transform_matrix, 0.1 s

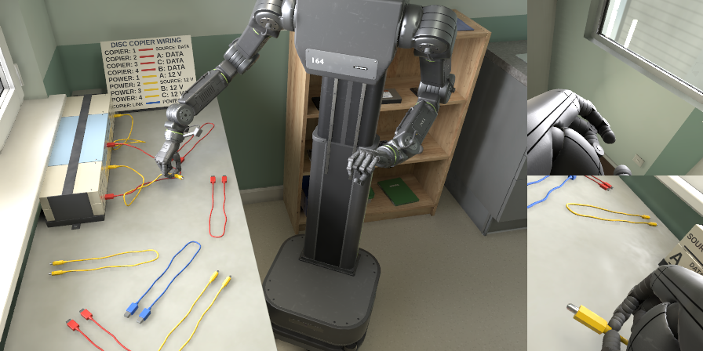R 290 -465 851, 8 20 -98, 96 -29 1, 0, tips 14 31 90, 16 43 92, 6 38 53, -9 35 47, -18 35 43. L 336 105 1045, 83 -27 -49, -37 40 -84, 13, tips 14 -21 90, 15 -58 91, 5 -36 63, -9 -34 55, -18 -33 50. Base. Camera 1285 236 1783, -73 -29 -62, -37 93 1
right matrix: 0.282 0.956 0.077 0.290 0.935 -0.292 0.202 -0.465 0.216 0.015 -0.976 0.851; gripper: 0.000; thumb: 0.014 0.031 0.090; index: 0.016 0.043 0.092; middle: 0.006 0.038 0.053; ring: -0.009 0.035 0.047; little: -0.018 0.035 0.043
left matrix: -0.426 -0.369 0.826 0.336 -0.874 0.403 -0.271 0.105 -0.233 -0.838 -0.494 1.045; gripper: 0.013; thumb: 0.014 -0.021 0.090; index: 0.015 -0.058 0.091; middle: 0.005 -0.036 0.063; ring: -0.009 -0.034 0.055; little: -0.018 -0.033 0.050
base: 0.000 0.000 0.000

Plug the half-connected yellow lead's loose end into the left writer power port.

right matrix: 0.463 0.879 0.116 0.297 0.859 -0.477 0.184 -0.476 0.217 0.015 -0.976 0.854; thumb: 0.018 0.049 0.079; index: 0.020 0.027 0.080
left matrix: -0.426 -0.368 0.826 0.336 -0.874 0.402 -0.272 0.106 -0.232 -0.838 -0.493 1.045; index: 0.014 -0.058 0.091; ring: -0.009 -0.033 0.055; little: -0.017 -0.032 0.050
